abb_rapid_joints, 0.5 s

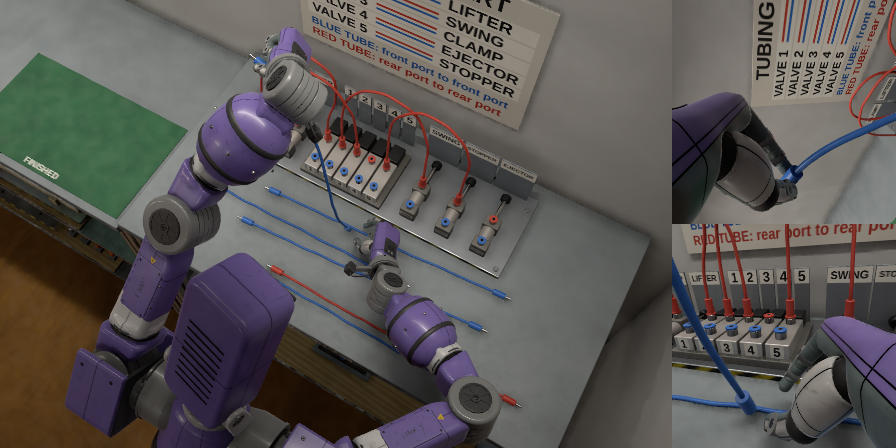R joints 109 39 -96 104 21 -34 112, 606 12 37, 18 64 -75, 98 -2 22, 14, tips 15 27 125, 15 68 126, 6 43 74, -10 40 66. L joints 167 0 -88 29 53 -105 -11, 582 189 553, 0 77 -64, -100 0 0, 1, tips 12 -37 124, 16 -59 126, 7 -46 62, -11 -43 56. Torso joints 359. Base. Camera 16 -322 1482, 36 25 -90, 52 -86 -3
T_ROB_R: MoveAbsJ [109.0,39.2,-96.1,103.7,20.6,-34.3,112.5], vmax, fine, tool0;
T_ROB_R: g_MoveTo 13.7;
T_ROB_R: Set_thumb [15.1,27.0,124.8];
T_ROB_R: Set_index [14.8,68.2,126.0];
T_ROB_R: Set_middle [6.0,43.4,74.3];
T_ROB_R: Set_ring [-9.7,39.9,66.2];
T_ROB_L: MoveAbsJ [167.2,0.0,-88.0,29.0,52.8,-105.4,-10.6], vmax, fine, tool0;
T_ROB_L: g_MoveTo 0.7;
T_ROB_L: Set_thumb [11.8,-36.5,124.3];
T_ROB_L: Set_index [15.5,-58.9,126.4];
T_ROB_L: Set_middle [6.8,-45.6,62.1];
T_ROB_L: Set_ring [-10.7,-42.8,55.7];
Set_torso [359.0];
Set_base [0.0,0.0,0.0];

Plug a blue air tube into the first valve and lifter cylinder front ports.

T_ROB_R: MoveAbsJ [97.7,37.0,-88.5,102.9,0.8,-32.8,120.2], vmax, fine, tool0;
T_ROB_R: g_MoveTo 13.5;
T_ROB_R: Set_index [14.5,67.9,126.0];
T_ROB_R: Set_middle [5.9,43.4,74.4];
T_ROB_R: Set_ring [-9.7,39.9,66.3];
T_ROB_L: MoveAbsJ [167.2,0.1,-88.0,29.2,52.8,-105.4,-10.5], vmax, fine, tool0;
T_ROB_L: g_MoveTo 0.0;
T_ROB_L: Set_thumb [14.1,-50.3,119.6];
T_ROB_L: Set_index [17.5,-45.7,122.4];
T_ROB_L: Set_middle [6.8,-45.6,62.0];
T_ROB_L: Set_ring [-10.7,-42.9,55.6];
Set_base [0.0,0.2,0.0];
